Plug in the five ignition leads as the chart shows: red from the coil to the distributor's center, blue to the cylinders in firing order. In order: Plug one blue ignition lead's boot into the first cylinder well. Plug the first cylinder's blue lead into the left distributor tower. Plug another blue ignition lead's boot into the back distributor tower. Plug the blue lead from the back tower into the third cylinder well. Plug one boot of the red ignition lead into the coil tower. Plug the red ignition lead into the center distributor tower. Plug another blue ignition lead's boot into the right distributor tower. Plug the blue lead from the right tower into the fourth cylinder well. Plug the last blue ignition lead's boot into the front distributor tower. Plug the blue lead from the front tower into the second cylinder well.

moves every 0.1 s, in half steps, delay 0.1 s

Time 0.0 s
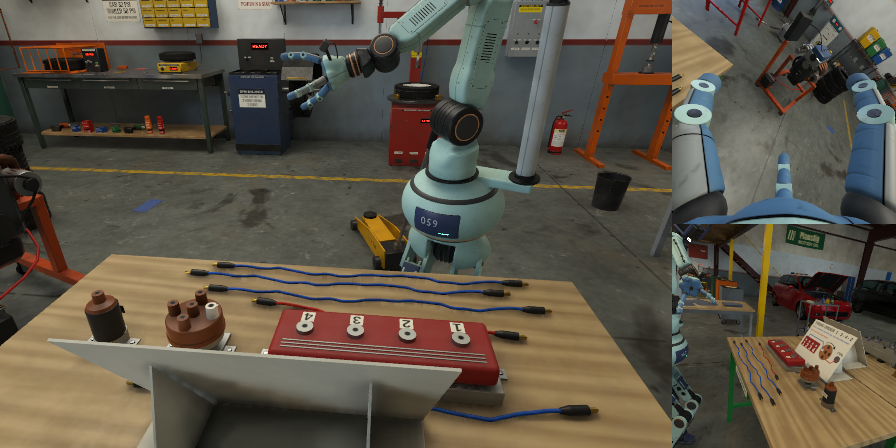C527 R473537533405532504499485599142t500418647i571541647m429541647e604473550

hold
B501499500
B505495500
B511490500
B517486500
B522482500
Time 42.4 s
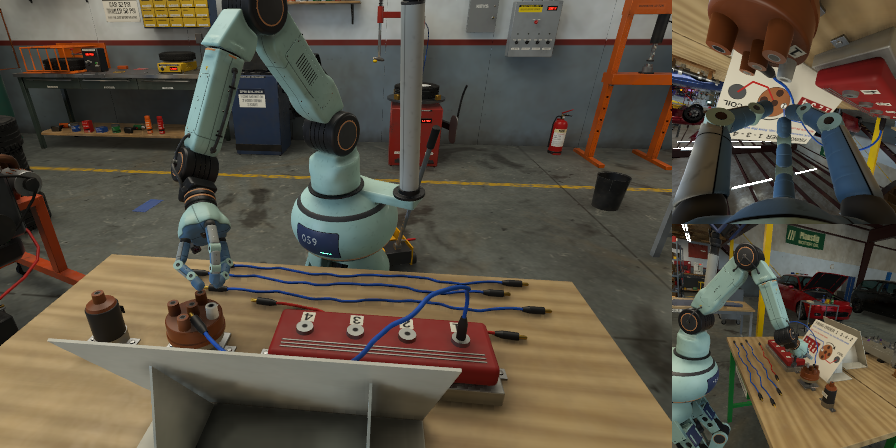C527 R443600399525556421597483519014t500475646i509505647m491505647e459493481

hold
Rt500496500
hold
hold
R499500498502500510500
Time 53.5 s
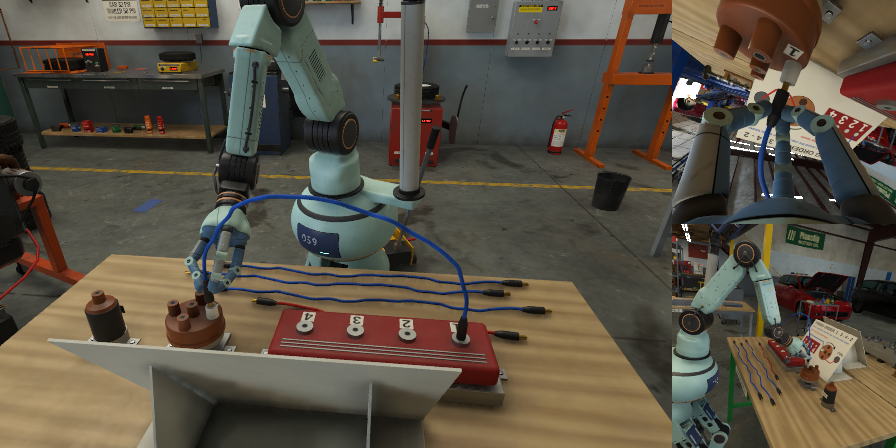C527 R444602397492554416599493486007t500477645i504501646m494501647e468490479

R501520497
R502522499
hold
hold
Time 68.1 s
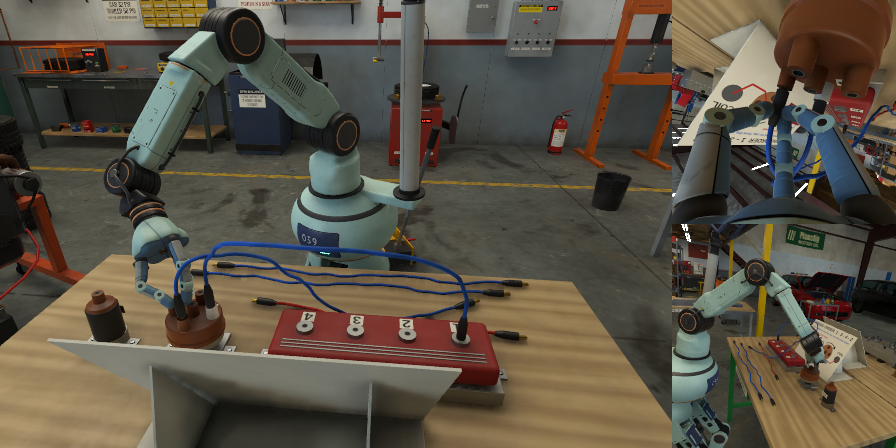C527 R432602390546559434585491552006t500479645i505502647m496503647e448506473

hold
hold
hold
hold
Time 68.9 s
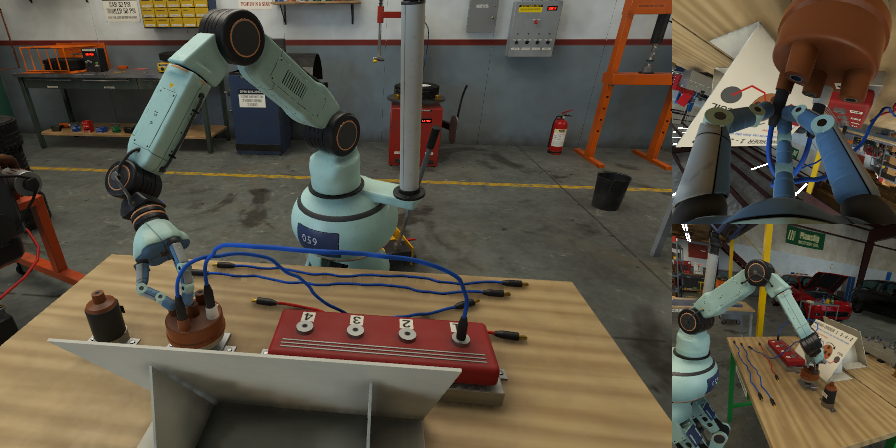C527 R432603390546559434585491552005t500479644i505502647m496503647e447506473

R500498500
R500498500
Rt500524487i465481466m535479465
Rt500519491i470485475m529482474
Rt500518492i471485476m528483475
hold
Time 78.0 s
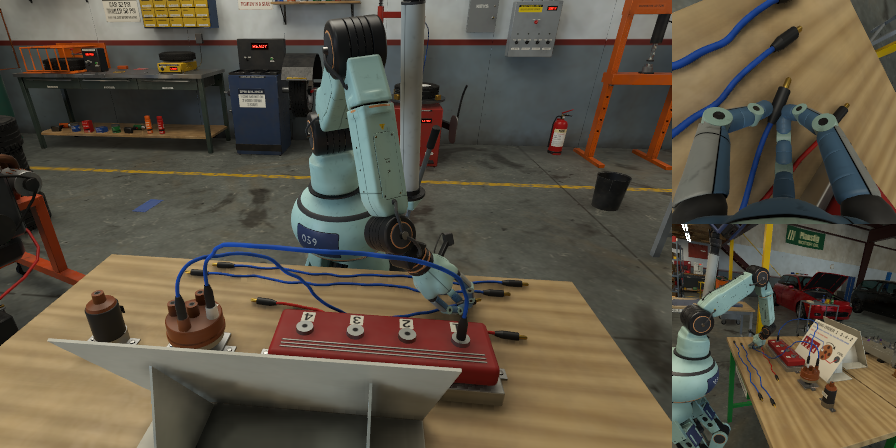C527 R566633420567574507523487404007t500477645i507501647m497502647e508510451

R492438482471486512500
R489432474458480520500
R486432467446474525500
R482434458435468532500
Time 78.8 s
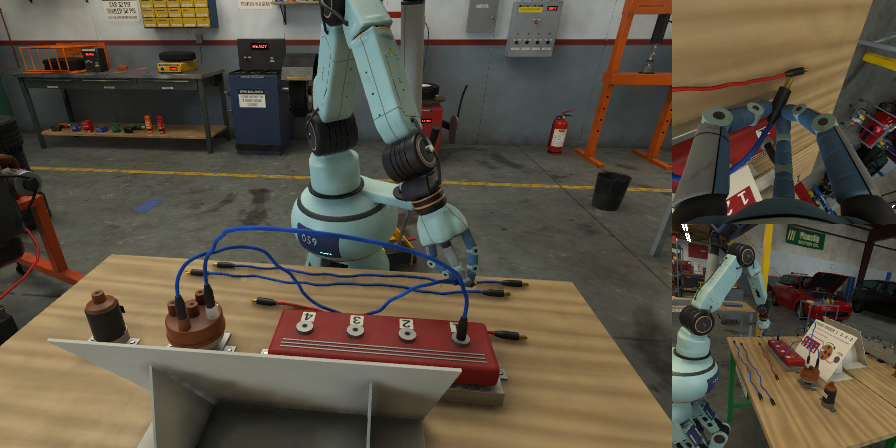C527 R559605406542585468564447444007t500476646i507501647m496501647e506487476

R472448455442474542500t500520491i472486478m527486478
R460456463448478542500
R441470473458486540500t500519491i472486477
R425482482468492537500m526485477
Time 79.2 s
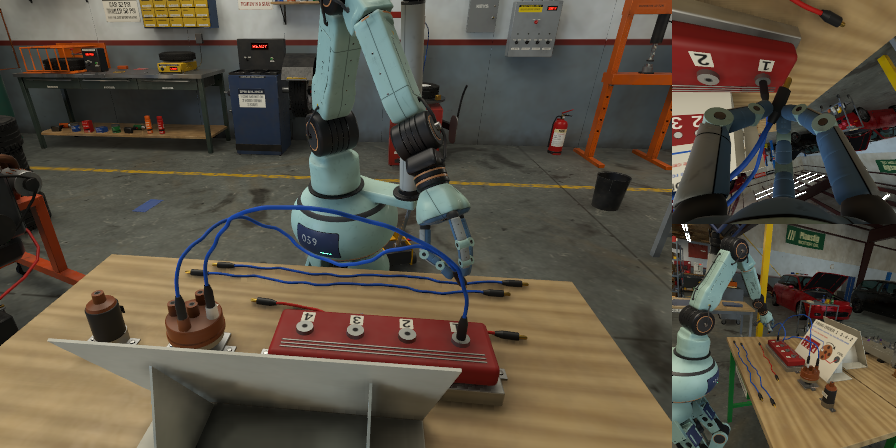C527 R551593396525575439588456482007t500477646i506502647m496502647e505483484

R408494493478498535500
R392506502485504532500
R390516503490508528500
R396524501493510525500
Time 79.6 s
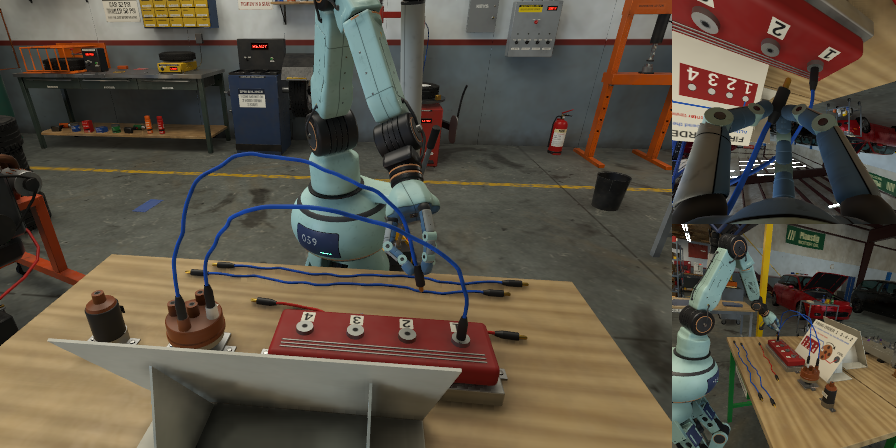C527 R532591394508567426597478491007t500477646i506502647m496502647e501481487

R413530494496508521500
R434536487498508516500
R455534482499506509500
R476532480500504504500t500516493i475488482m523487482
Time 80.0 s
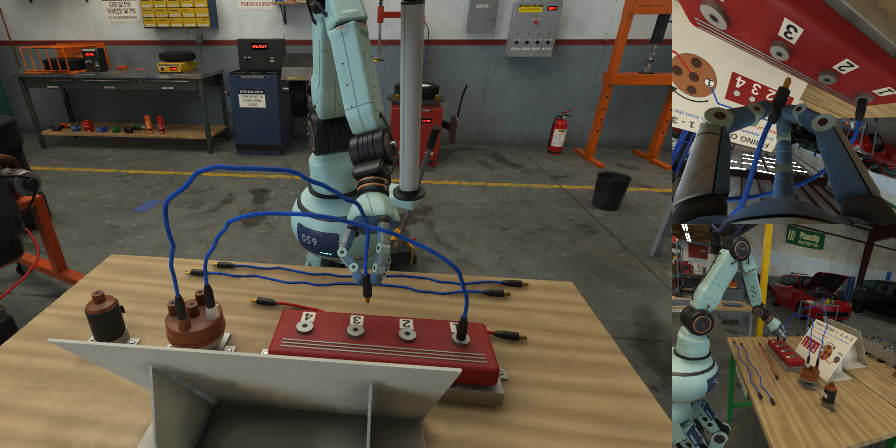C527 R512596393494565424599494486007t500477646i506502647m496502647e498483482

R488526481t500513494i479490485m520489485
R496518486t500513495
R499510492
hold
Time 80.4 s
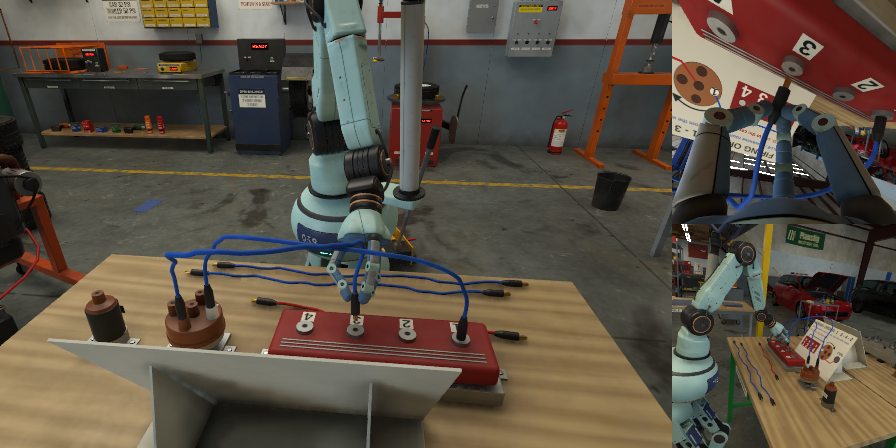C527 R509602389491564424599496485007t500477646i507502647m496502647e499487476

hold
hold
hold
hold
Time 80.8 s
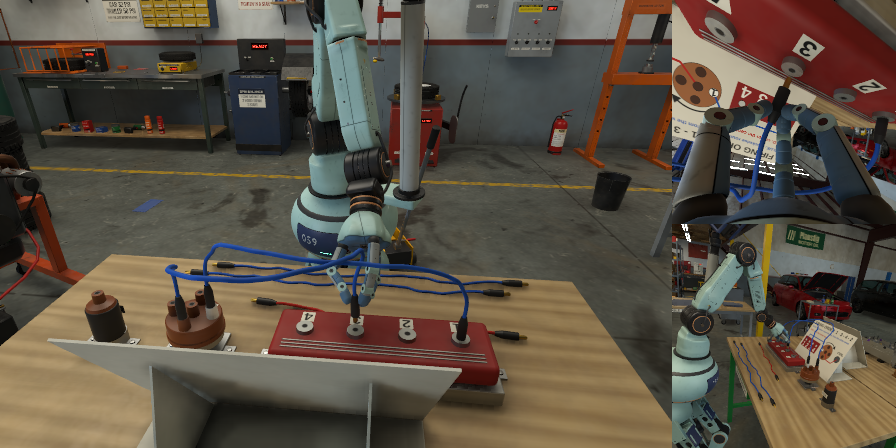C527 R508602388491564424599496484007t500476646i507501647m496502647e499487475

hold
R500504500496500502500t500516493i476488482m523487482
R502508499493500503500t500520490i472486477m527485477
R502514499493500503500i471486476m527485476
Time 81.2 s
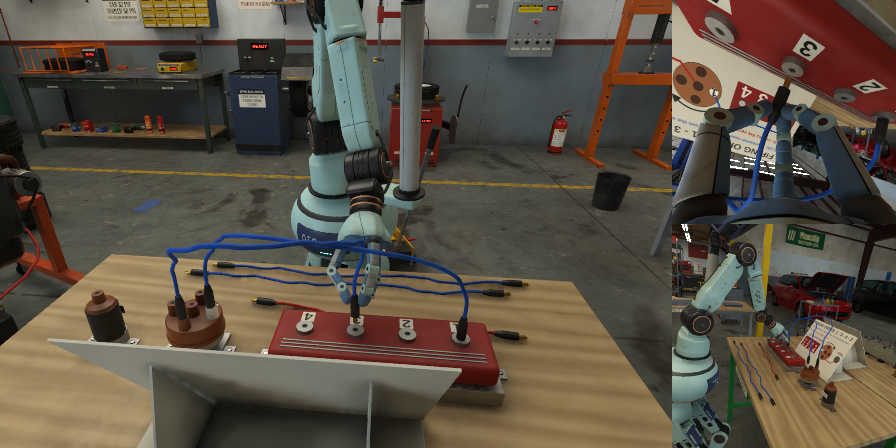C527 R508603388491564423599496484007t500477646i507501647m496502647e499487475

R502514499493500503500t500520490i470485476m528484476
R502514499494500502500
R502514499
R500514500
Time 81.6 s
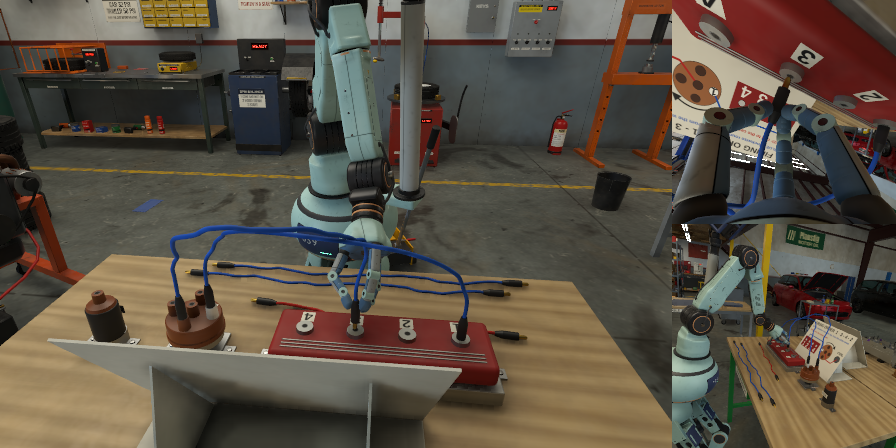C527 R509605388489559420599497485006t500477645i506501647m497502647e501490471

R500516500
R500518500t500521490i469484474m530483474
R500522500t500524488i467483470m533482469
R499518498t500527485i464481464m535480464
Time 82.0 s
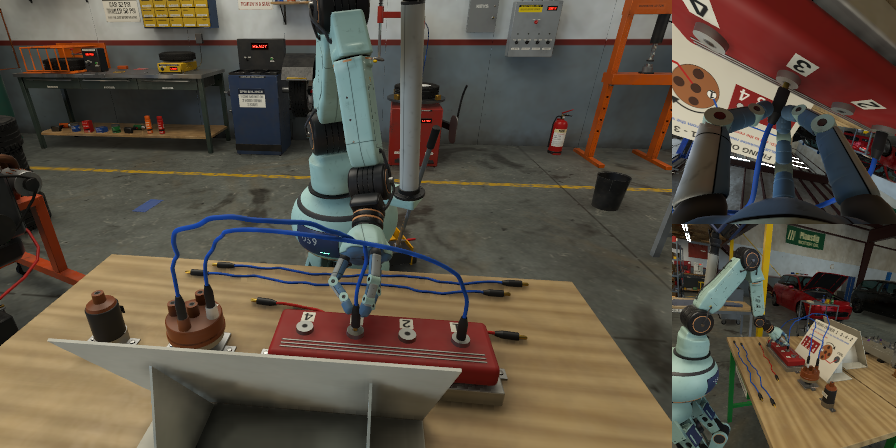C527 R509608388489559420599498485006t500478645i506502647m496502647e501492468

R500516500t500528484i464480462m537479461
Rt500527485i464480463
hold
R497514499
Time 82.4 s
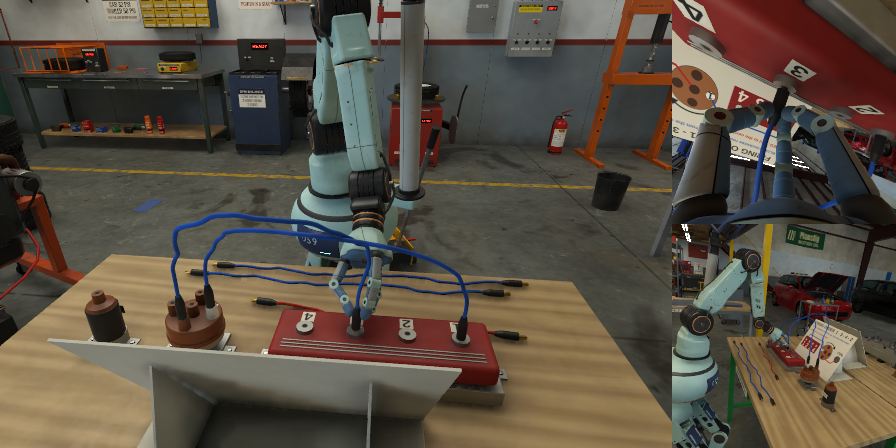C527 R509609388489558419599498485005t500479644i505502647m495503647e502493467

hold
hold
R500506500
R500500500
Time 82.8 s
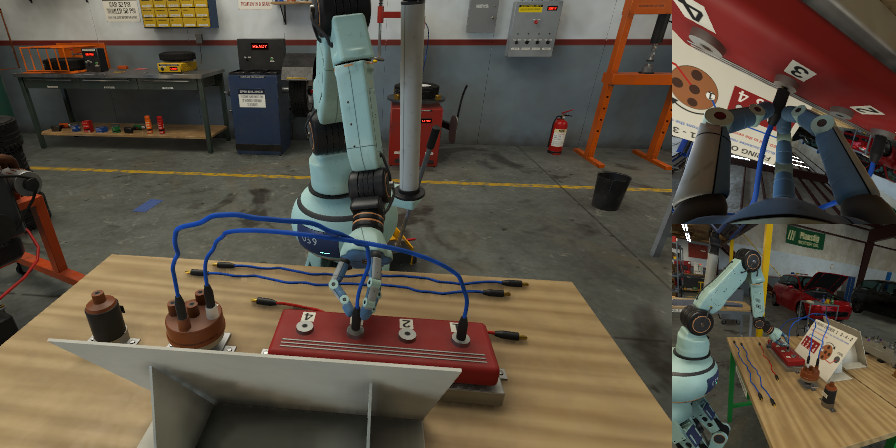C527 R509609388489558419599498485005t500479644i505502647m495503647e502493467

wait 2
R500502500
hold
Rt500509495i477488481m524486480
Rt500484500i503503500m496502500
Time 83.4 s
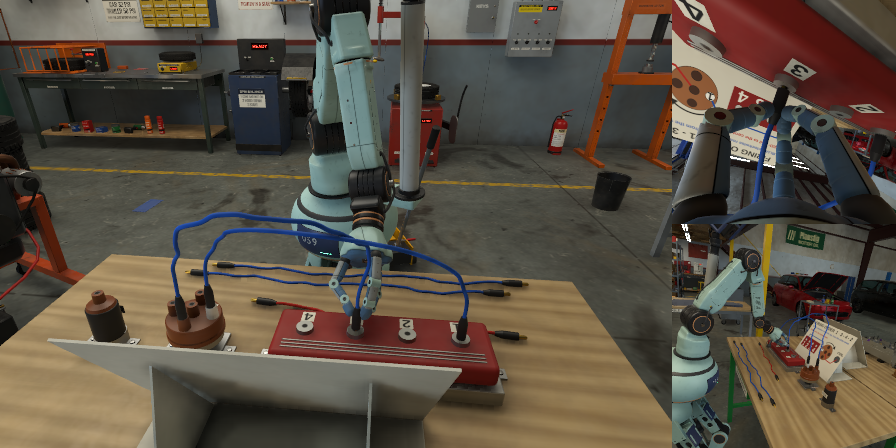C527 R509609388489559420599498485005t500479644i505502647m496503647e502493468

Rt500484499
Rt500484498
Rt500496501m498502500
Rt500504503
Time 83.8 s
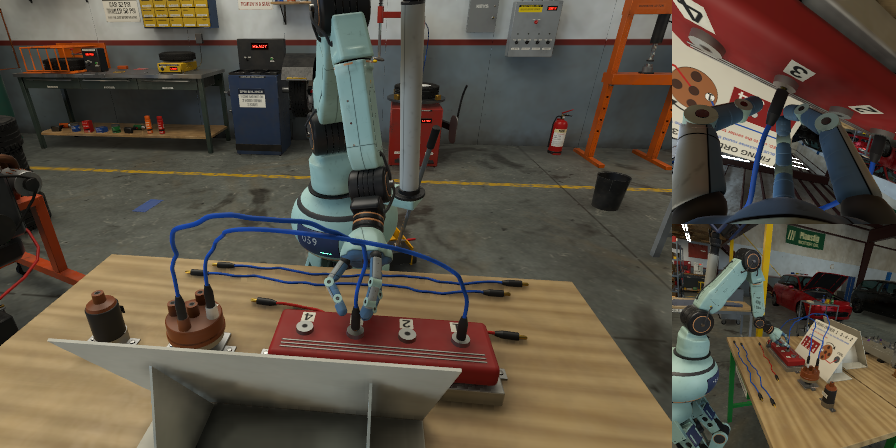C527 R509609388489559420599498485021t500463643i508504647m492504647e502493467

Rt500507503
hold
hold
hold
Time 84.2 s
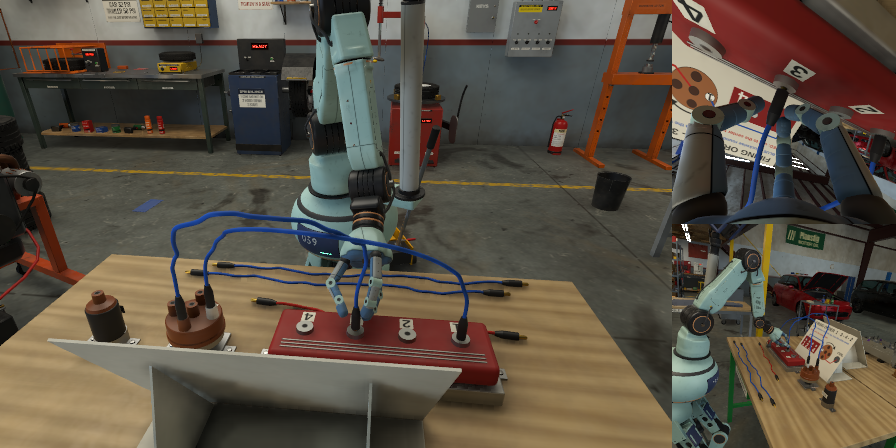C527 R509609388489559420599498485019t500467646i508505647m491505647e502493467

hold
R499494498507498501500
R498488496513498501500
R496486495514498503500
R498488496514496503500
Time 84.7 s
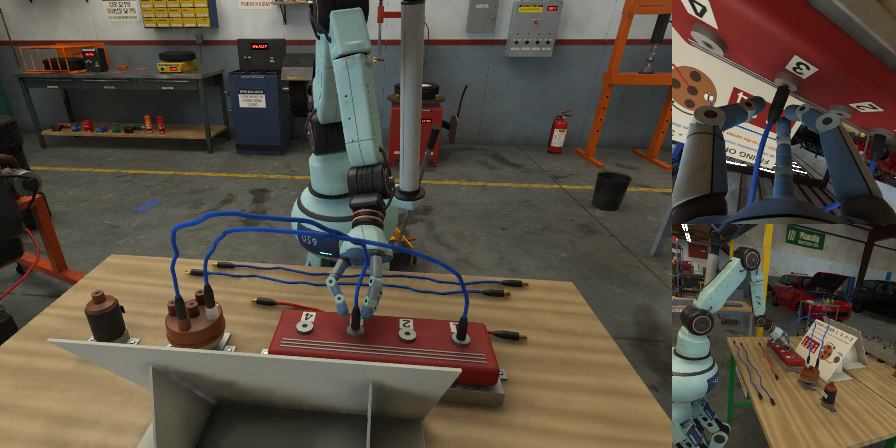C527 R509608388489563423599499485019t500468646i508505647m491505647e501491470

R501494497509498501500
hold
hold
hold
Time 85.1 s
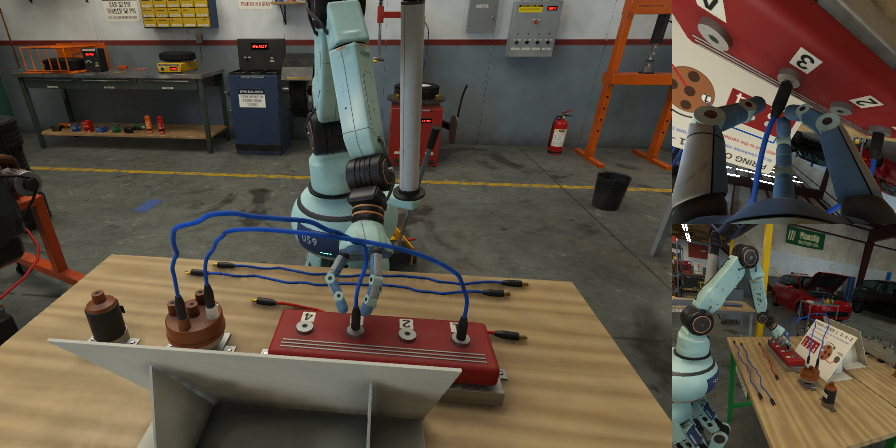C527 R509607387490568427599501487019t500468646i508505647m491505647e500489472

hold
Rt500504500i495497499m505497499
hold
R501500502t500505501i496498500m505498500
Rt500505500
Rt500505500i499500499
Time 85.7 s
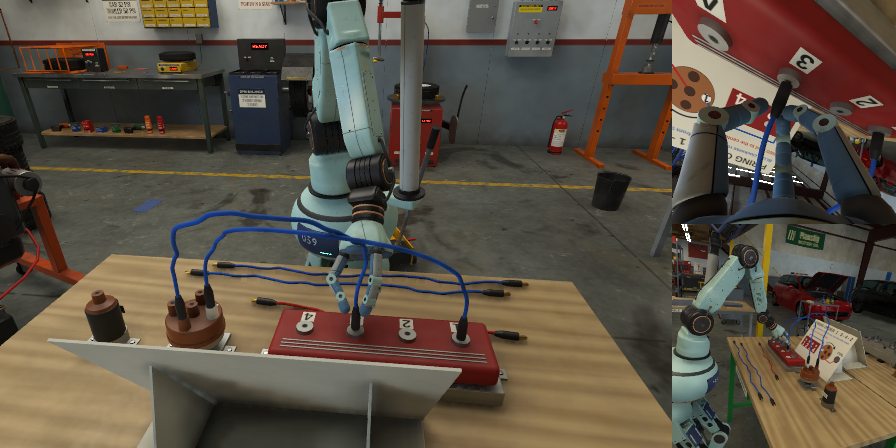C527 R509607387490568427599501487013t500472647i506503648m493503648e500489472

Rt500506500
Rt500505500
Rt500503499i494497497m507497497
Rt500508496i485492492m515492491
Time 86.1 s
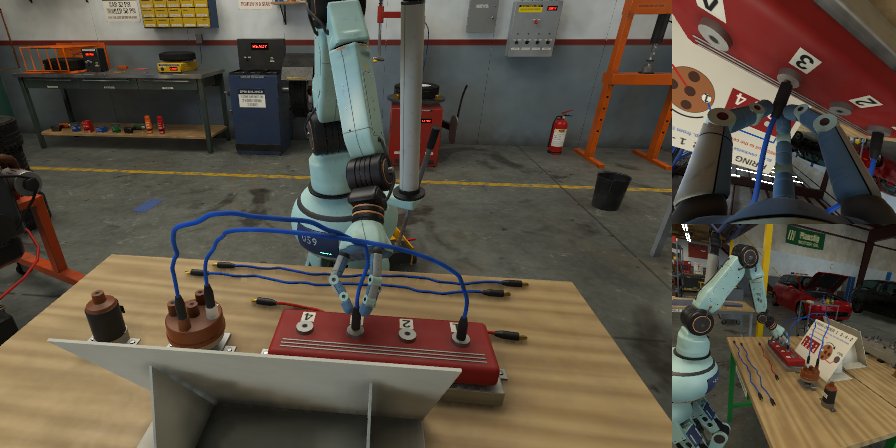C527 R509607387490568427599501487009t500478647i507504648m494503648e500489472

Rt500514493i478488485m522488484
Rt500516492i476487482m524487481
Rt500522488i470484474m530484473
R499502498t500533478i459477454m541478453
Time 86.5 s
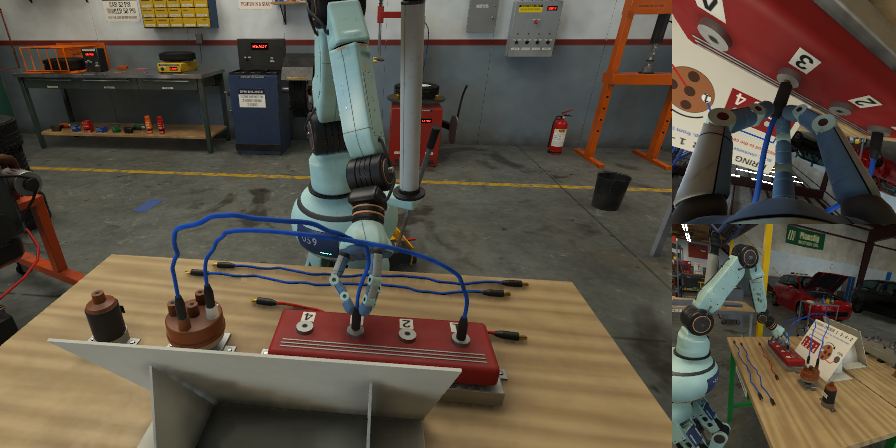C527 R509607388490568427599501487006t500479646i506503647m496502647e500489472

R497504499t500536474i457476446m543476445
R496508500
R495512498t500535476
R497520497
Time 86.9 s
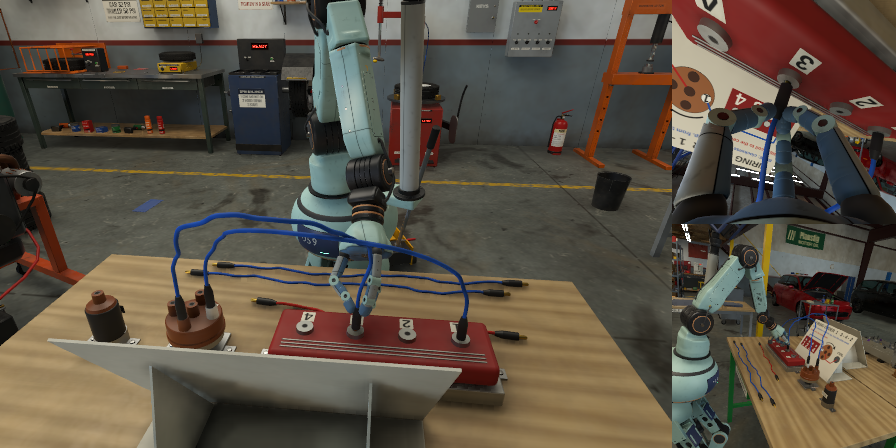C527 R509607387490568427599500487003t500482644i505503647m496502647e500489472

R497524499502500499500t500533477
R498526501
R497528499
R499520498i459475448
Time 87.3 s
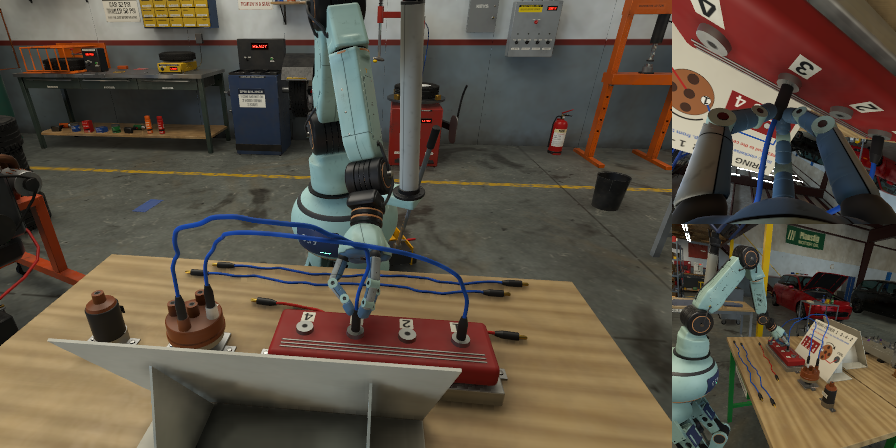C527 R508608387490567427599500487003t500482644i503504646m494502647e500491470

hold
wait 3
R499514498
R500508500
R500502500
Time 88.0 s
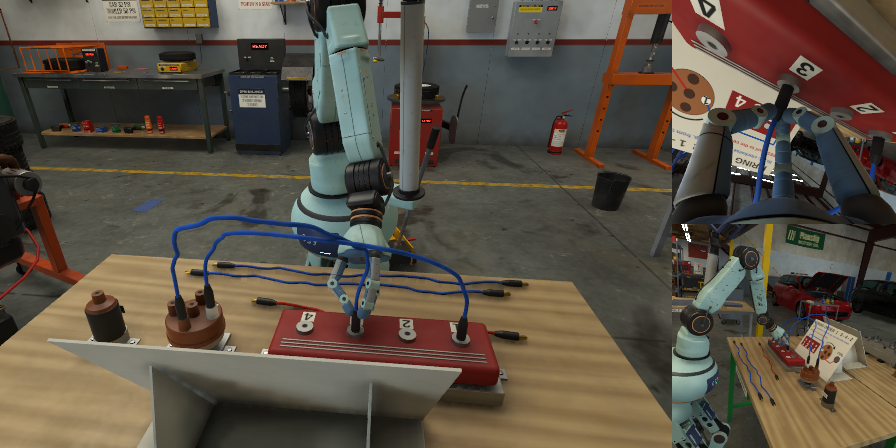C527 R508608387490567427599500487003t500482644i503504646m494502647e500490470

R500498500
R500496500
Ri459475447
R500498500
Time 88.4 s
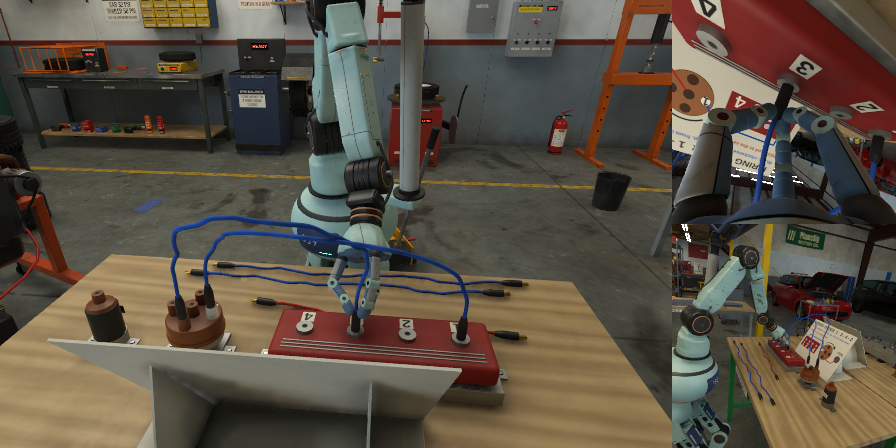C527 R508608387490568427599500487003t500482644i504504647m495502647e500490471

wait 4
R500496500
hold
hold
Rt500501497i484489486m520490484
Rt500479499i505501500m497503499
Rt500481498
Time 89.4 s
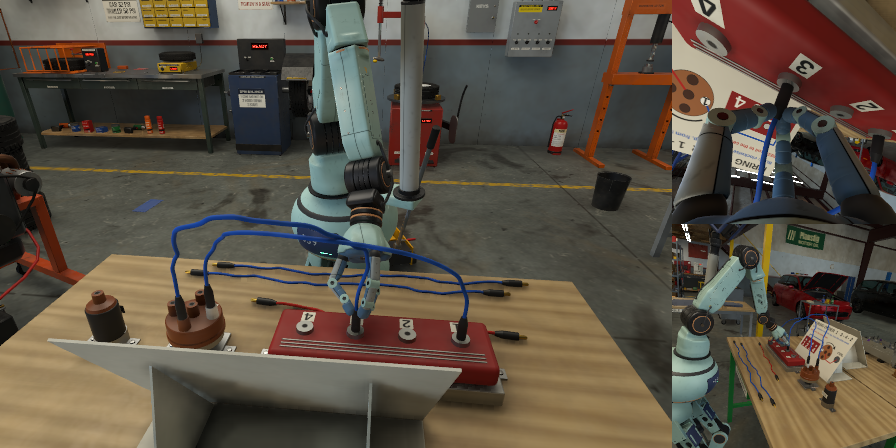C527 R508608387490568427599500487004t500481644i504503647m495501647e500490471

Rt500479498
Rt500496502
Rt500504504
Rt500508504
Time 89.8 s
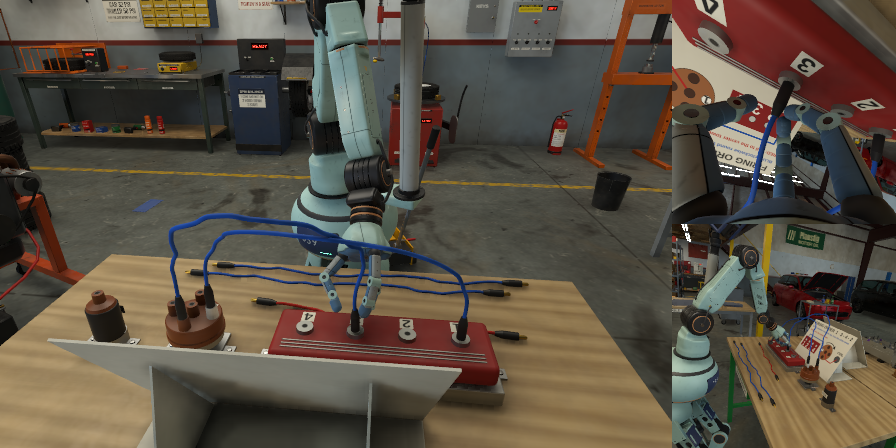C527 R508607387490568427599500487024t500459642i508504647m492504646e500490471

hold
hold
hold
hold
hold
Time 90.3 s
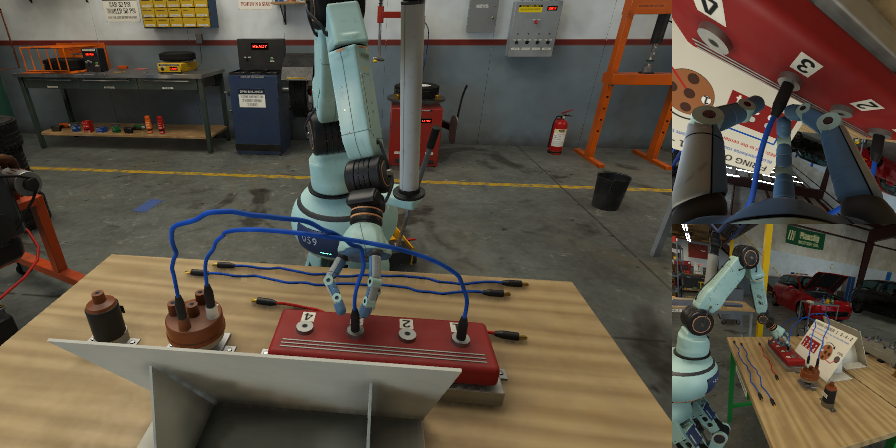C527 R508608387490568427599500487019t500466646i509504647m492505646e500490471

hold
R500502500
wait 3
R502500504
R503498507
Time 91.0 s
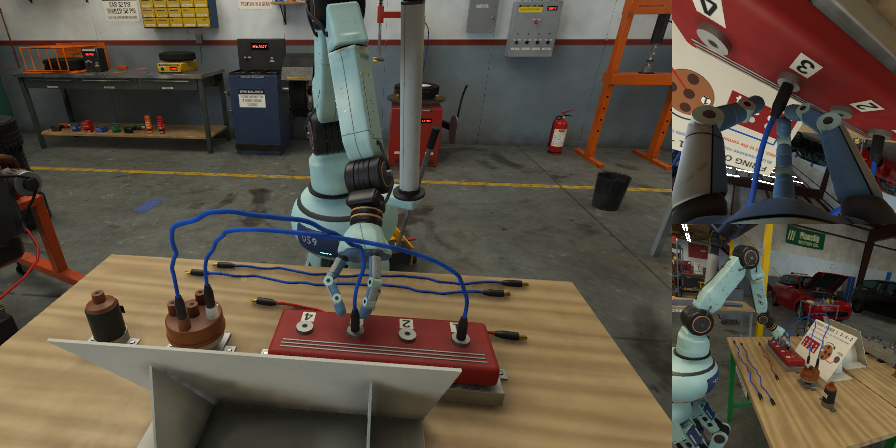C527 R508608387490568427599500487019t500466646i509504647m492505646e500490471

R504496516
R507494527501500502500
R503492538501496508500
R497492545502494514500
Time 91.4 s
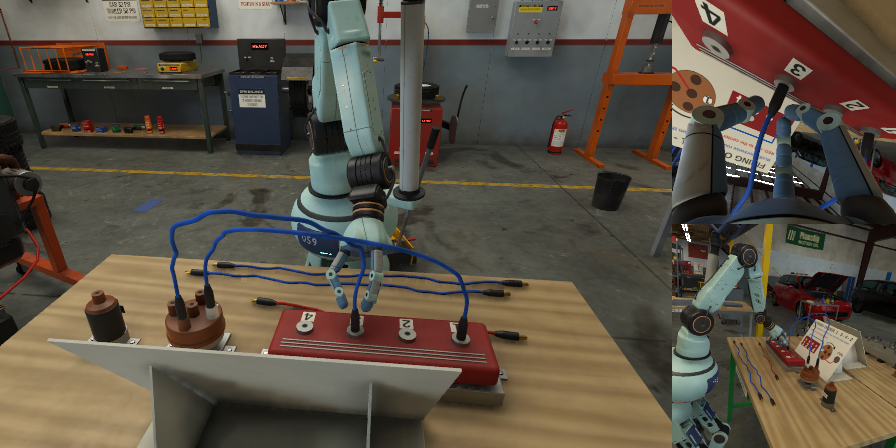C527 R509607392490568428599502487019t500466646i509504647m492505646e500488473

R489494546506490524500
R481496543509486535500
R470500537513480547500
R461504532519476555500
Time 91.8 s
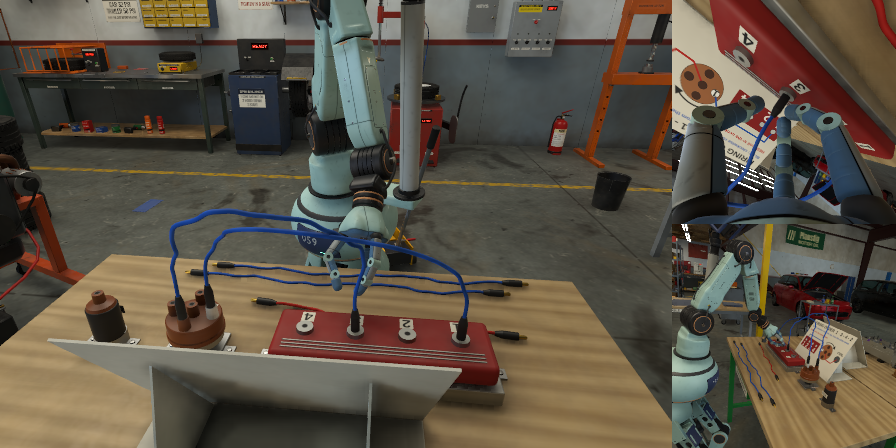C527 R506606402481569430597524497019t500466646i509505647m492505646e501485478

R457504527524474557500
R455504528529474557500
R453502528533476558500
R453502528539476555500
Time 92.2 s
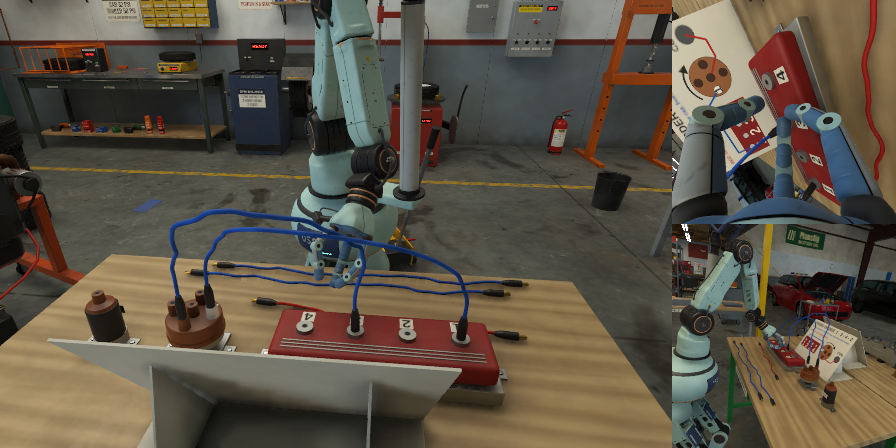C527 R496607409464570438578559522019t500466646i509505647m492505646e501485479

R453502527543476551500
R451502527546478548500
R453502527548480542500
R454504524553480538500
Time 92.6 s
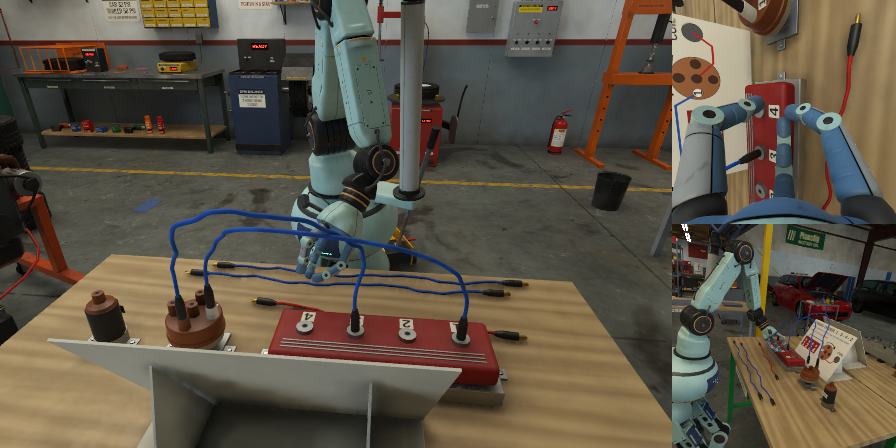C527 R485607416446571455547569554019t500466646i509505647m492505646e501485478

R454508524557482532500
R452510525561484526500
R455514521562484519500
R455520521564486512500
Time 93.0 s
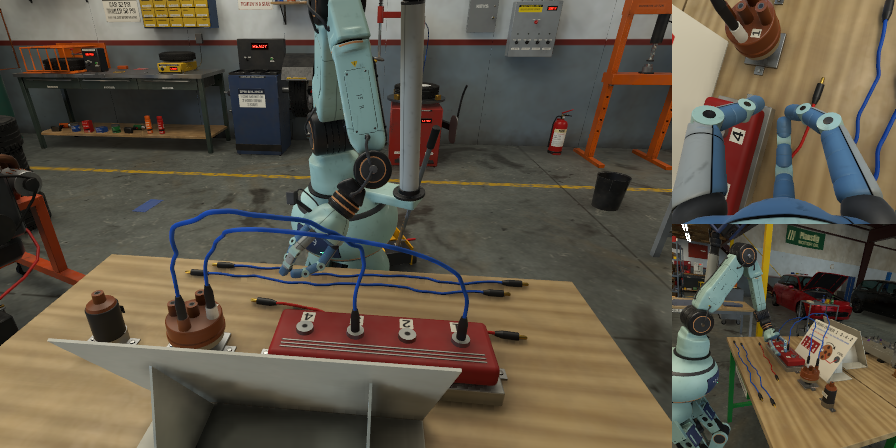C527 R475609422435573480525546585019t500466646i509505647m492505646e500488474

R457526522562488504500
R461530521558490497500
R468536518545492494500
R473540518536494493500
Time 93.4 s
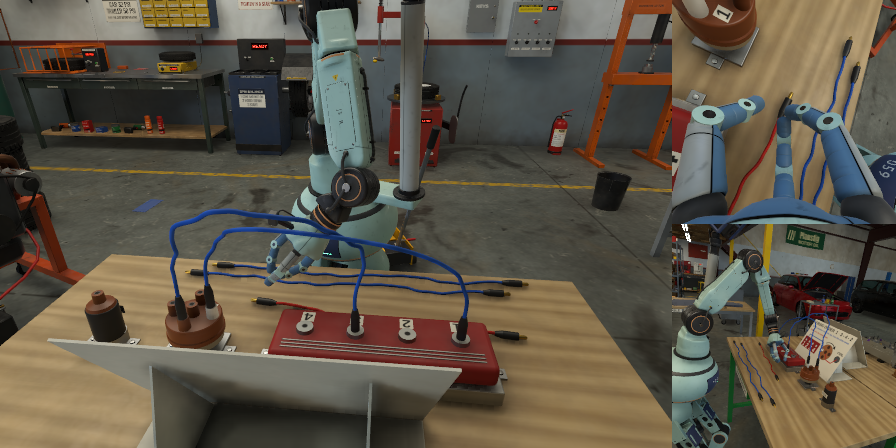C527 R466615427435576508517504598019t500466646i509505647m492505646e497493466

R481538517524496494500
R489534511511498495500
R496526506
R498518505502500499500
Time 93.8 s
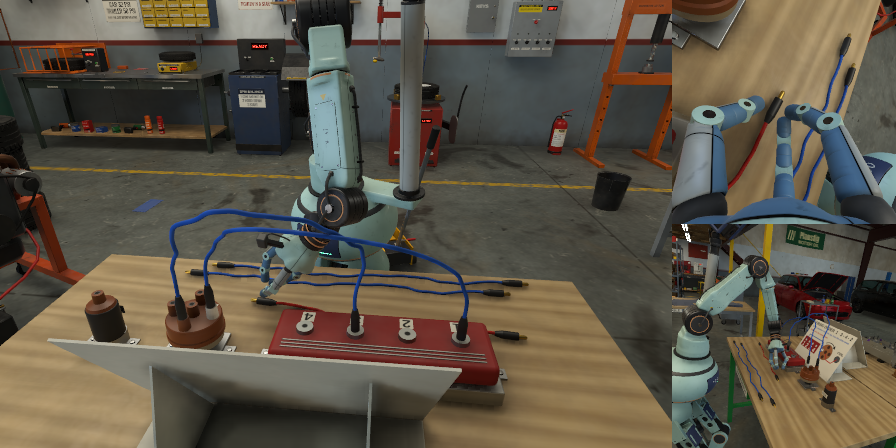C527 R463623431438577518514488598019t500466646i509505647m492505646e494499460

R499510503
hold
R500500500
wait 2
R501508502500502500500
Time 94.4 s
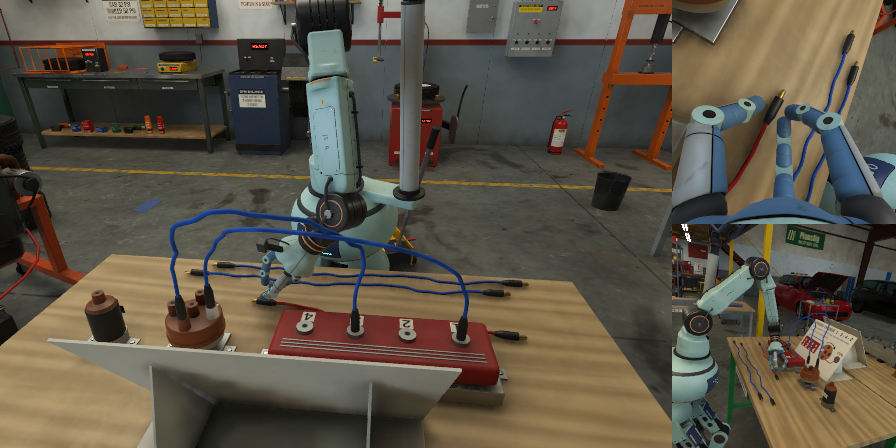C527 R463625431438577518514488598019t500466646i509505647m492505646e494501458

R502516506501506502500
R501526508501510502500
R502534510499512503500
R500534511
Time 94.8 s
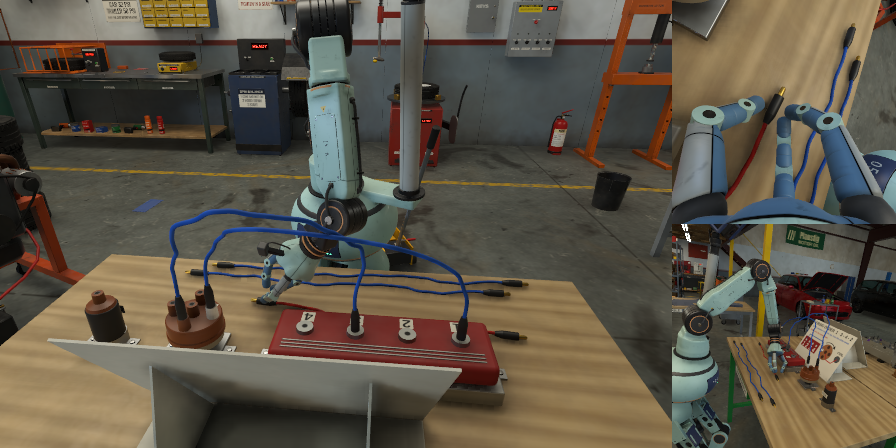C527 R463628432439576521519488598019t500466646i509505647m492505646e494503456

R501528506500504500500
R499518503
R501510502500500500500
hold
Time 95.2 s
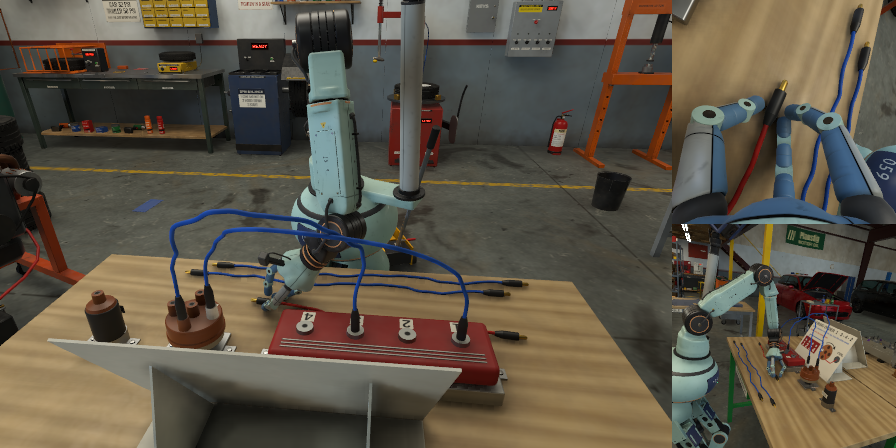C527 R463634434439576524523488597019t500467646i509505647m492505646e494508452

R500504500t500499501m499500501
R500504500m498501501
hold
Rm497501501
Rt500498501m496501502
hold
Rm495501502
Rt500505500i495498500m504497500
hold
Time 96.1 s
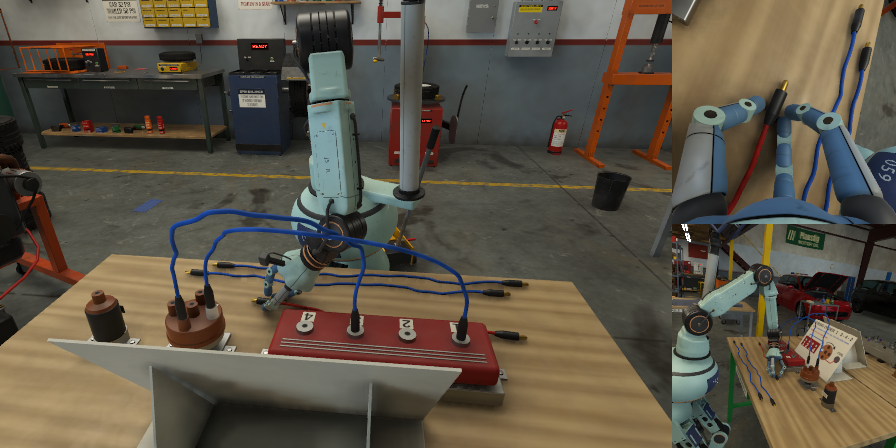C527 R463634434438575523523489597019t500467647i509504647m492505647e495508452

Rt500506500
Rt500506500
R499508503t500505500
Rt500506500
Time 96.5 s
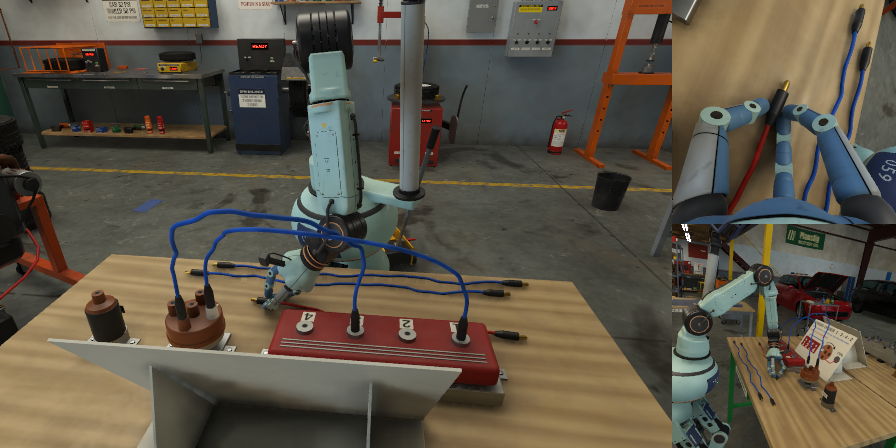C527 R463634433438575523523489597012t500473647i507503648m494503648e495508452

R499510503
R500510504t500504498i492497496m506496496
Rt500512495i482491488m516490489
Rt500520491i474486480m525485481
Rt500521490i472485477m527485478
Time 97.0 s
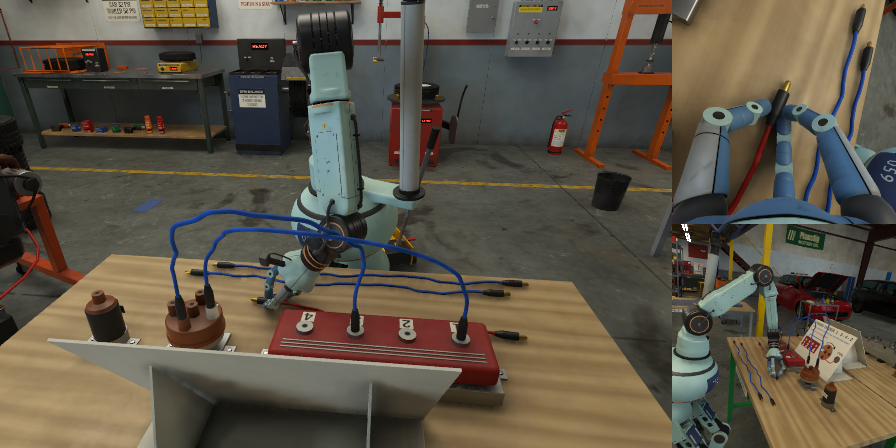C527 R463635433438575522523490597009t500475646i506502647m495503647e495508452

hold
Rt500520491
hold
hold
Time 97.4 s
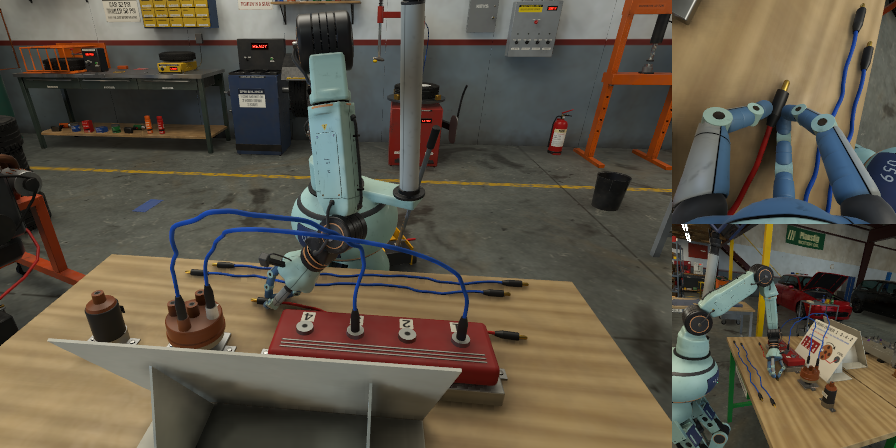C527 R463635433438575523523490597007t500477645i506501647m496502646e495508452

R499504503
R499498503
R499486503
R498470501500500500500t500517493i475488481m523487482
R489456500492504497500t500513495i479490485m519489486
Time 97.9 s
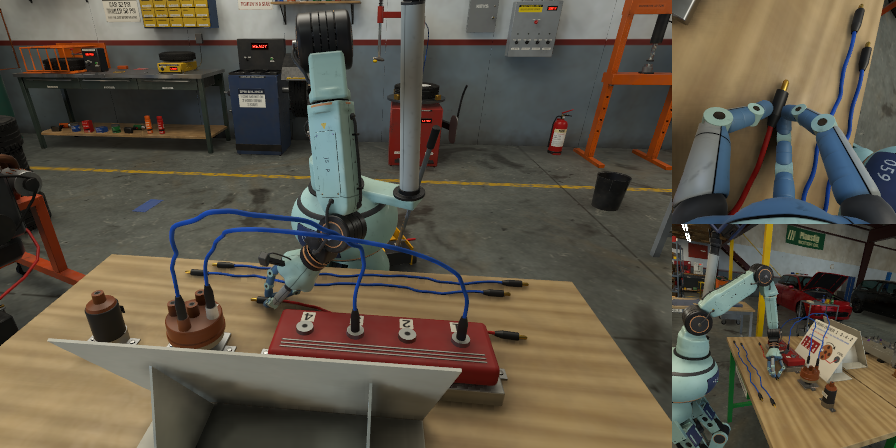C527 R463633434439575523523489597007t500477645i506501647m496502646e494507452

R477446503482510494500
R460442508468516492500
R446442512456524488500
R431444516445534484500
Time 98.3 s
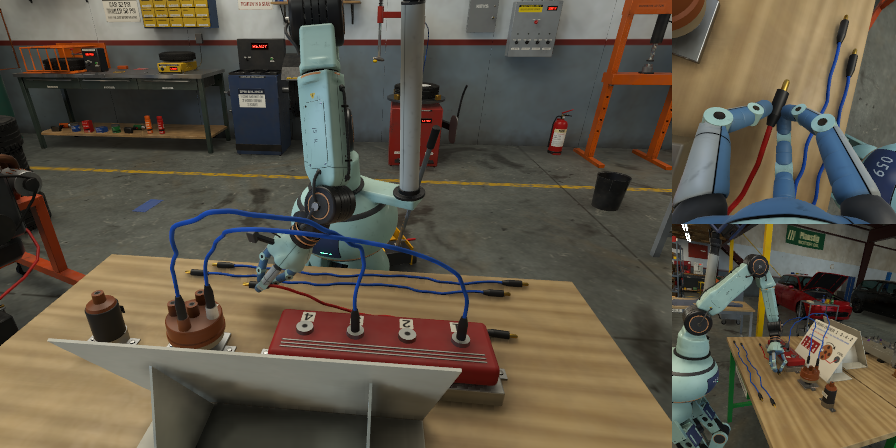C527 R458623434443580516529501596007t500476646i506501647m496502647e490496463

R417448520435542480500
R411452520432548477500t500515494i478489484m520488485
R408454519433552476500
R408458519437552475500t500517493i475488482m523487482
